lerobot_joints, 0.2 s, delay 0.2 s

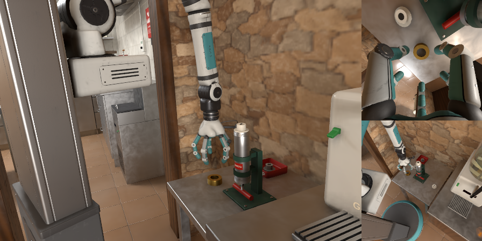R joints 3 60 113 1 8 -164, 474 -23 835, -1 0 -100, -94 34 1, 93, tips 0 -54 147, 52 -17 147, 32 44 146, -32 44 146, -52 -17 146. Torso joints 872. Base. Camera -219 -647 1224, 63 73 -25, 74 -67 -8
{"j1.pos": 3.3, "j2.pos": 59.7, "j3.pos": 113.0, "j4.pos": 0.8, "j5.pos": 7.6, "j6.pos": -164.4, "grip.pos": 59, "thumb_x.pos": 0.0, "thumb_y.pos": -54.4, "thumb_z.pos": 146.6, "index_x.pos": 52.1, "index_y.pos": -16.9, "index_z.pos": 146.7, "middle_x.pos": 32.1, "middle_y.pos": 44.0, "middle_z.pos": 146.3, "ring_x.pos": -32.1, "ring_y.pos": 44.0, "ring_z.pos": 146.3, "little_x.pos": -51.8, "little_y.pos": -16.5, "little_z.pos": 146.3, "t1.pos": 871.5, "forward.pos": 0.0, "left.pos": 0.0, "turn_left.pos": 0.0}

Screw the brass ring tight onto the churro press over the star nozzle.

{"j1.pos": 3.3, "j2.pos": 66.5, "j3.pos": 108.6, "j4.pos": 2.2, "j5.pos": 4.8, "j6.pos": -167.4, "grip.pos": 59, "thumb_x.pos": 0.0, "thumb_y.pos": -54.3, "thumb_z.pos": 146.5, "index_x.pos": 53.1, "index_y.pos": -16.9, "index_z.pos": 146.7, "middle_x.pos": 32.4, "middle_y.pos": 44.2, "middle_z.pos": 146.3, "ring_x.pos": -32.4, "ring_y.pos": 44.2, "ring_z.pos": 146.3, "little_x.pos": -52.2, "little_y.pos": -16.5, "little_z.pos": 146.3, "t1.pos": 871.6, "forward.pos": -0.1, "left.pos": 0.1, "turn_left.pos": 0.0}
